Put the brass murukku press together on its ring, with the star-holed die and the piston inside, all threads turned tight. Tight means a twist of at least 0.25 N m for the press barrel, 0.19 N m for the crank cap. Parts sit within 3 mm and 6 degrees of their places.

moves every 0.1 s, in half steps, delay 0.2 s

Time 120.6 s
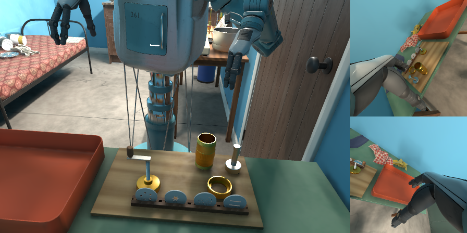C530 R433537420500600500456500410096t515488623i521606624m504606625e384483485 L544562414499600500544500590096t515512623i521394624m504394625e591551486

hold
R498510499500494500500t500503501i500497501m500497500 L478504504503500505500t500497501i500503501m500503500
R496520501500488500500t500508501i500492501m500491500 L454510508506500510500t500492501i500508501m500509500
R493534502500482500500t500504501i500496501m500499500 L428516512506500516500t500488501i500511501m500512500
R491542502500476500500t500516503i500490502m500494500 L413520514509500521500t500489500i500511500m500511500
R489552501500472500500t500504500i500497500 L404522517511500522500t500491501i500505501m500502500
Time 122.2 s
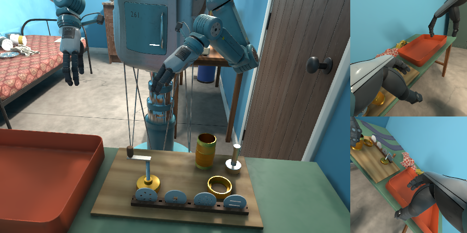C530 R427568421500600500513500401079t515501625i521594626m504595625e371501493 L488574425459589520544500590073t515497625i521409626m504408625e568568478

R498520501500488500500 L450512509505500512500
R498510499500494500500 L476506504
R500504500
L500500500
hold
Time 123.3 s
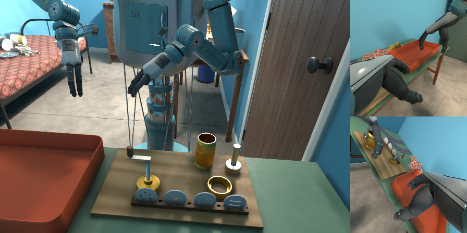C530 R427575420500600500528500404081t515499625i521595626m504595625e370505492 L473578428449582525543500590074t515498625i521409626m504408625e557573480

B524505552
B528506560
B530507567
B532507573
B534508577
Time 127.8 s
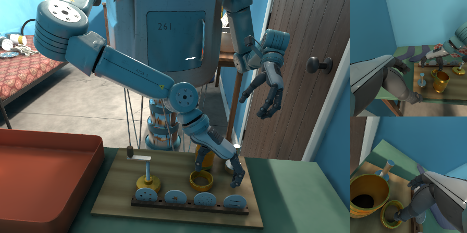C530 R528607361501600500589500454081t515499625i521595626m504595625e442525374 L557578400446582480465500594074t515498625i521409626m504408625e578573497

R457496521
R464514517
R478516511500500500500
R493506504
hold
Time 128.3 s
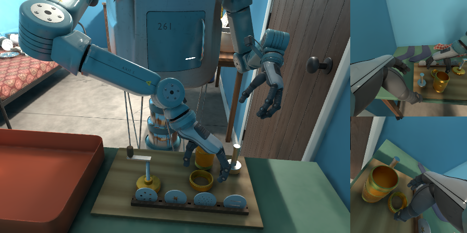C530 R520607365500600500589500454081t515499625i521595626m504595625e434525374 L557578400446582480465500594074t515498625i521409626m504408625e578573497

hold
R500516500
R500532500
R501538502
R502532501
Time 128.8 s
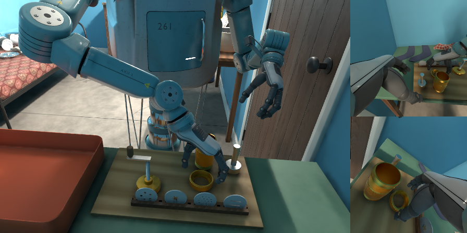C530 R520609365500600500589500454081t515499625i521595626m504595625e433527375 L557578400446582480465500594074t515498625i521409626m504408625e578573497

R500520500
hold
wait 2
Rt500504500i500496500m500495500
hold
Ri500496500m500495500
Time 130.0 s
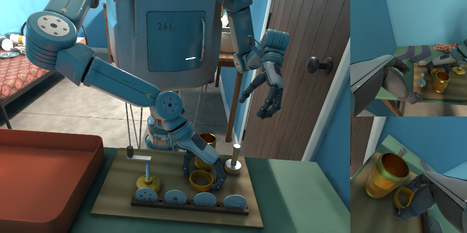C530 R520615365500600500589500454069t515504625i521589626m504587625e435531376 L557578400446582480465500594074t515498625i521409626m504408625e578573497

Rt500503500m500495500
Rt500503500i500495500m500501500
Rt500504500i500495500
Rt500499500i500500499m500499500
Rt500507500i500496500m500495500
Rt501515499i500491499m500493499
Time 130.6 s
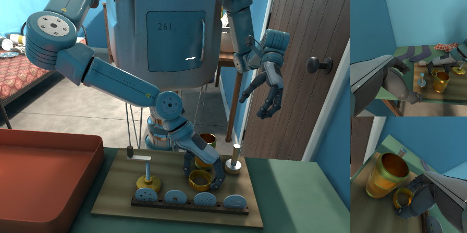C530 R520615365500600500589500454060t515508625i521582626m504584625e435531376 L557578400446582480465500594074t515498625i521409626m504408625e578573497

Rt501521498i500487499m500493499
hold
R497488503500502500500t501521497i499486498m500491498e497488495
R492466508500506500500
R471464523502520501500
R439486548502540501500
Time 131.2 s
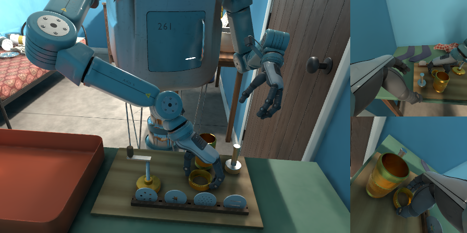C530 R520614365500600500589500454056t515510625i521581625m504581625e434531376 L557578400446582480465500594074t515498625i521409626m504408625e578573497

R423510560500548500500
R431516554498546499500e450546532
R455518535500532500500e473530522
R478520519500516500500e491518512
R493518504
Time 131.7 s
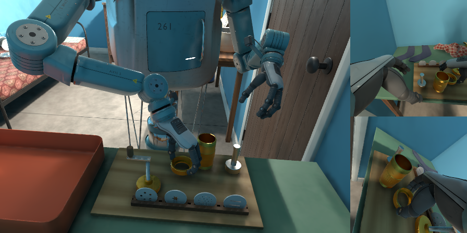C530 R506612376500600500570500429056t515510624i521581625m504580625e421537381 L557578400446582480465500594074t515498625i521409626m504408625e578573497

hold
hold
hold
Rt500511500i500493500m500496500
Rt500501500i500499500m500499500
Rt500499500i500501500m500501500
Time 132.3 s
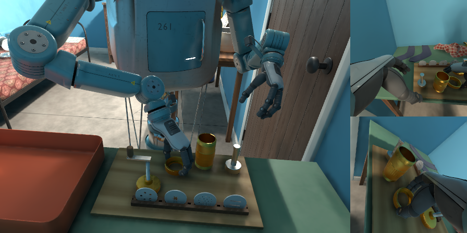C530 R503615378500600500565500424057t515509624i521581625m504580625e420539383 L557578400446582480465500594074t515498625i521409626m504408625e578573497

R499502502t500499500i500502500m500502500
Rt500499500i500502500m500503500
Rt500498500i500503500m500503500
Rt500493500i500508500m500509500
Rt500495500
Rt500497500
hold
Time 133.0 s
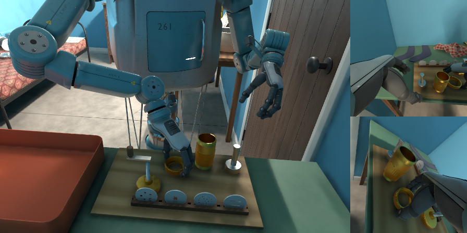C530 R503615379500600500565500424070t515503625i521588625m504588626e420540383 L557578400446582480465500594074t515498625i521409626m504408625e578573497

R501490498
R501474498
R500462500
R501462502
R500470500
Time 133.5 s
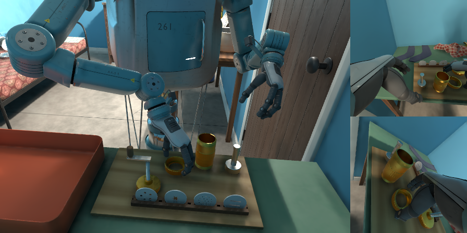C530 R503612378500600500565500424074t515502624i521591625m504591625e420539382 L557578400446582480465500594074t515498625i521409626m504408625e578573497

hold
hold
hold
R500486492502506499500t500506500i500494500m501494500 L479514507497502503500
R499470481503514497500t500511500i500488500m501489500 L455528515492504508500
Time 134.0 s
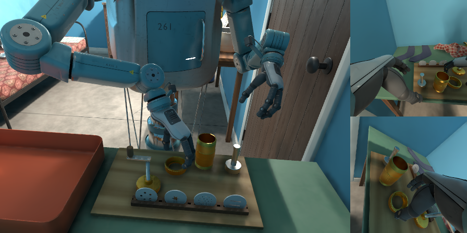C530 R503607379500600500565500424074t515502624i521591625m504591625e419536381 L557578400446582480465500594074t515498625i521409626m504408625e578573497

R497452466504522495500t500512500i500488500m500488500 L431544525488504513500
R494444453504530495500t500511500i500488500m500488500e495472488 L417554529485506517500
R494448440505542491500t500510500i500488500m500488500e496474491 L409560531485506519500
R493460428505550489500t500509500i500490500m500493500 L407560530485506519500
R491482421506554487500t500509500i500495500m500494500 L406560532485506519500
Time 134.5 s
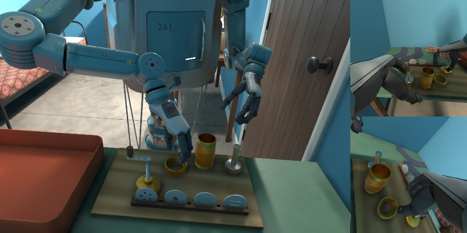C530 R503597371504600502550500414046t515515625i521576625m504577626e417532380 L542587405438574476469505595074t515498625i521409626m504408625e568574508

R491502419504556486500t500501500m500498500 L406560532485508519500
R491522425502552486500t500506499i500494499m500495499 L409558529485508519500
R492532438501544488500t500502500i500499500m500498500 L416556527487506517500
R496532455500532492500t500507499i500496499m500498499e516518502 L432546523489504516500
R497524472499522496500t499500500i500502500m500501500e515510500 L452532518493504511500
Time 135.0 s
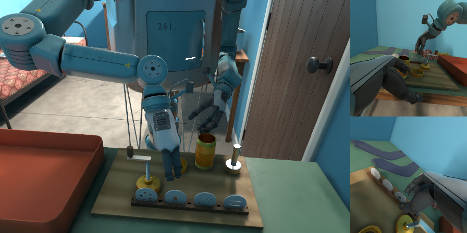C530 R501596351517599501506500400028t515524624i521567625m504568625e419533380 L517602413425559471473513595074t515498625i521409626m504408625e560571521

R499514487499510498500t500499500 L477516508496502505500
R499506496 L493504502
hold
L500500500
hold
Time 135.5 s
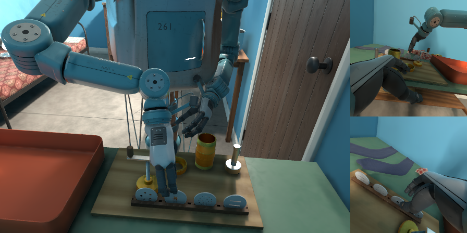C530 R500600346521598499493500400027t515526624i521568625m504568625e421536380 L508607416421553470474516595074t515498625i521409626m504408625e563570520

R502506501t500504500i500497500m500496500
R504518499
R506528500500502500500t500504500m500496500
R506528500t500504500i500497500m500496500
R504520501i500497500m500496500
R502510501t500503500i500497500m500496500
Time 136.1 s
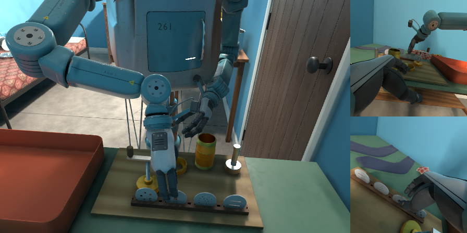C530 R501604346521598499492500400020t515529624i521565625m504564625e422538381 L508608416421553470474515595074t515498625i521409626m504408625e563571520

Rt500504500i500497500m500495500
Ri500497500m500496500
Rt499504500i500497500m500495500
Rt499504500i500496500m500495500
Rt500504500m500495500
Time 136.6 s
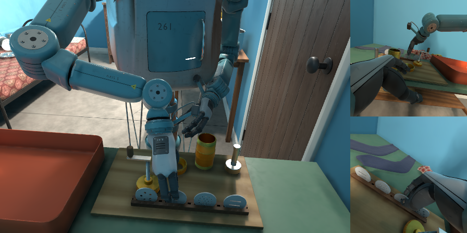C530 R502606346521598498492500400010t516534624i521560625m504558625e424539382 L508607416421553470474515595074t515498625i521409626m504408625e563571520

Rt500504500i500496500m500495500
Rt500504500i500496500
Rt500499500m500500499
Ri500496500m500501499
R500498500t500502499i500498500m500498499
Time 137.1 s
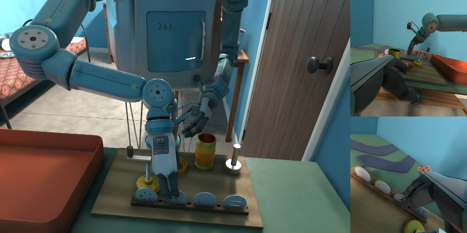C530 R502606346521598498492500400001t515538625i521555625m504553626e424539382 L508607416421553470474515595074t515498625i521409626m504408625e563571520

R500482500t501515495i500494497m500494498
R499464502502500501500t503528489i499486493m501490496
R502458521520496503500t505536482i498480489m501487494
R504466547542490507500m501487493e503466482
R508482569561486512500t504532483m500486492
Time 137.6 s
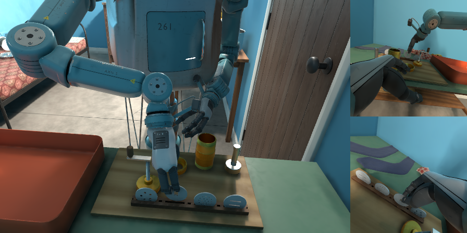C530 R501602346520598500492502400000t515541624i522553625m505552625e423538381 L508607416421553470474515595074t515498625i521409626m504408625e563571520

R509498581572484516500
R510514584574484516500
R510524577568484517500
R508530560555488513500
R506526539537492508500
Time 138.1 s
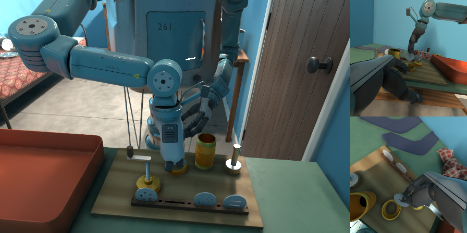C530 R503600367506584554500554416000t515541624i522553625m501551625e427533378 L508607416421553470474515595074t515498625i521409626m504408625e563571520

R501516519517496505500
R500506508
hold
hold
hold
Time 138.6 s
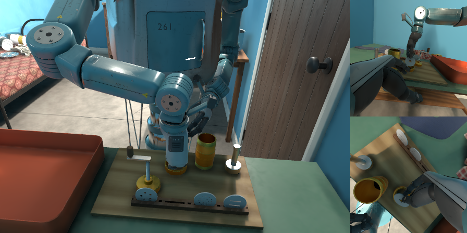C530 R504603375499570572501572430000t515541624i522553625m501551625e435537379 L508607416421553470474515595074t515498625i521409626m504408625e563571520

R499508498496500499500
R499516496492500500500
R499522498
R499520502
R499516502t503532483i498479489m504486492
R499512502
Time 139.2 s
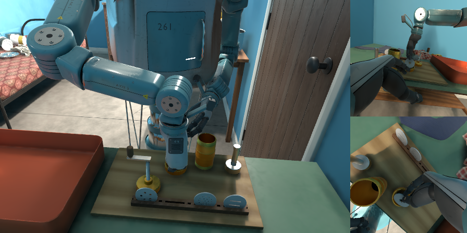C530 R504606374499572569501569428000t515541624i522553625m501551625e435538379 L508607416421553470474515595074t515498625i521409626m504408625e563571520

R499508502
hold
R500502500
hold
hold
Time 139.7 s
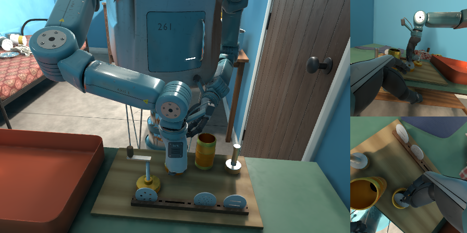C530 R504609375499572569501569428000t515541624i520553625m503551625e435539380 L508607416421553470474515595074t515498625i521409626m504408625e563571520

hold
Rt501517493i500489495m502493496
R501500502t499500500i500499500m500499500
Rt500499500i500501500m500501500
Rt500499500i500501500m499502500
Rt500499499i500502499m500502499
Rt500498499i500502499m500502499
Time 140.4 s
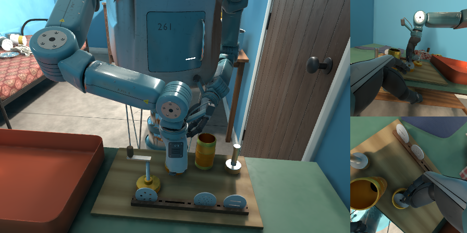C530 R504609375499572569501569428000t515539624i520554625m503552626e435539380 L508608416421553470474515595074t515498625i521409626m504408625e563571520

Rt500493500i500508500m500509500
Rm501508501
Ri501506501
Rm501502500
R500500500498500499500
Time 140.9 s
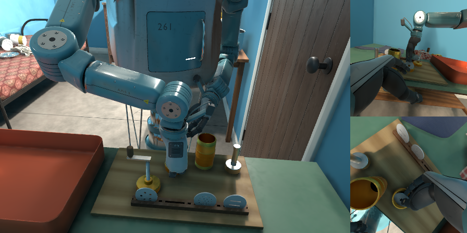C530 R504609375499572569501569428012t515533624i520561625m503560625e435539380 L508607416421553470474515595074t515498625i521409626m504408625e563571520

Ri500499500
R499498502492500500500i500498500
R499496504483500502500e493490496
R500498506470500504500
R502498509459500505500
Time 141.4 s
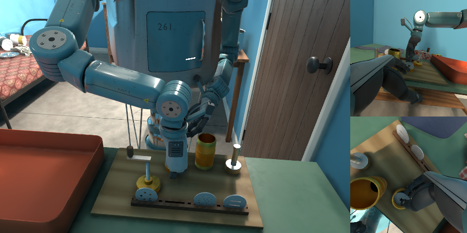C530 R504609375499574567501567426016t515532624i521563625m504562625e435539380 L508608416421553470474515595074t515498625i521409626m504408625e563571520

R502500509450500507500
R500500508444500508500
R500500506446500506500
R501500502453500504500
R502498494464500505500e522504502
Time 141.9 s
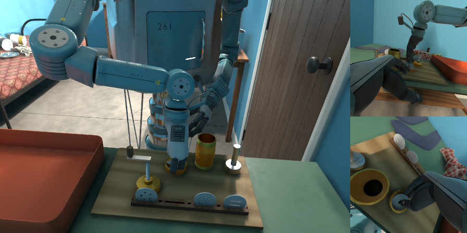C530 R504610376494593535498535406015t515532624i521562625m504562625e435538379 L508608416421553470474515595074t515498625i521409626m504408625e563570520

R501494490476500504500
R499490489487500503500
R499494496494500500500
hold
hold
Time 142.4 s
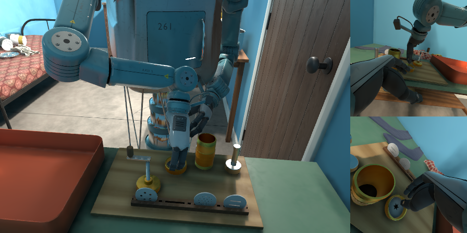C530 R504609373491599507497507400015t515532624i521562625m504562625e439539380 L508608416421553470474515595074t515498625i521409626m504408625e563570520

hold
R500474500t500494500i500506500m501506500
R502444501500496500500t500489500i500512500m501511500
R507416504500480500500t500484500i500516500m500516500e488454476
R514406508502460499500t500482500i500518500m500518500e483440472
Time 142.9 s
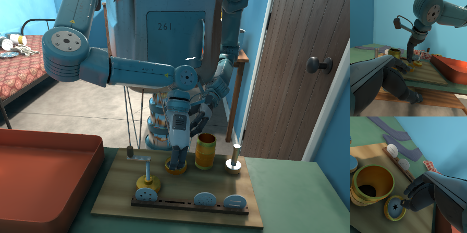C530 R504607373491599507497506400017t515531624i521563625m504563625e439539380 L508608416421553470474515595074t515498625i521409626m504408625e563570520

R525420513505434497500t500483500i500516500m500516500e473438476
R536446520505412497500e467446483
R539474523505400497500e466456489
R540490521505398497500e471462492
R540498521505398497500e481464493
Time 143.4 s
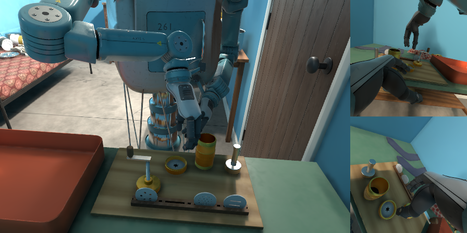C530 R509587376490599504541508409064t515507624i521587625m504587625e434525374 L508607416421553470474515595074t515498625i521409626m504408625e563571520

R540500521507400498500
R540504521506402500500
R538508519506404500500
R533516515506420500500
R526520509504438499500
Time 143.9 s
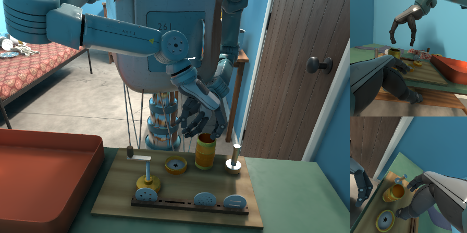C530 R519586382489599500596510476068t515505624i521588625m504588625e432516372 L508608416421553470474516595074t515498625i521409626m504408625e563571520

R515516506502464501500
R505508504500486500500
hold
R500500500
hold
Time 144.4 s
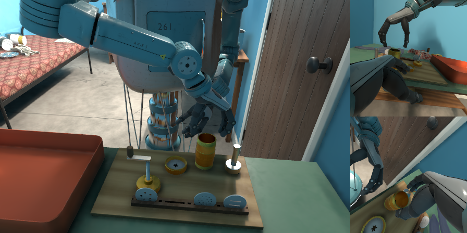C530 R524590384490599498597510522068t515505624i521588625m504588625e440514371 L508608416421553470474515595074t515498625i521409626m504408625e563571520

R500508500
R498524501
R498536501500498500500e508514502
R498536499
R500528500
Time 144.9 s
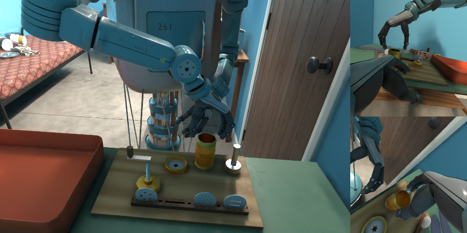C530 R524593384490599498597510522068t515505624i521588625m504588625e440515371 L508607416421553470474515595074t515498625i521409626m504408625e563571520

hold
R500504500
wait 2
R500500500t500503500i500498500m500498500
Rt500509500i500492500m500492500
Rt500513500i500488500m500488500
